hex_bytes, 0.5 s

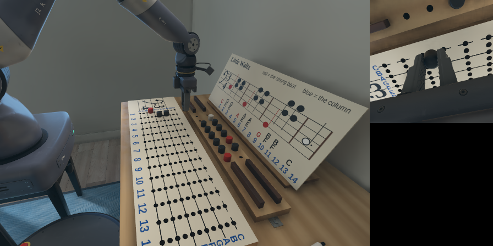R 6 317 671, 0 100 -1, 27 -1 -96, 20. Base. Camera 383, 1 50 86, 100 -1 0

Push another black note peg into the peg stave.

3FA700891800800800FFF800800800
